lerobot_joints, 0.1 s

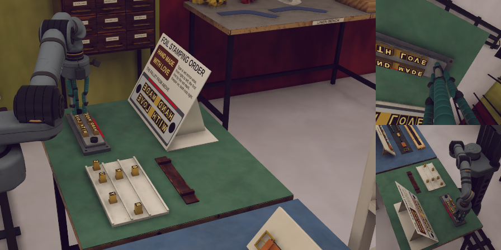R joints 8 -76 63 49 -23 80 162, 403 441 31, -1 0 -100, -89 45 0, 28. Torso joints 737. Base. Camera 80 -1230 853, 37 81 -47, 91 -40 2
{"j1.pos": 7.9, "j2.pos": -75.7, "j3.pos": 63.2, "j4.pos": 49.2, "j5.pos": -22.7, "j6.pos": 80.4, "j7.pos": 161.8, "grip.pos": 22, "t1.pos": 736.9, "forward.pos": 0.0, "left.pos": 0.0, "turn_left.pos": 0.0}

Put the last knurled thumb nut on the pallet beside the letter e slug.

{"j1.pos": 6.6, "j2.pos": -74.5, "j3.pos": 62.3, "j4.pos": 51.1, "j5.pos": -22.4, "j6.pos": 79.1, "j7.pos": 144.3, "grip.pos": 30, "t1.pos": 736.9, "forward.pos": 0.0, "left.pos": 0.2, "turn_left.pos": 0.0}
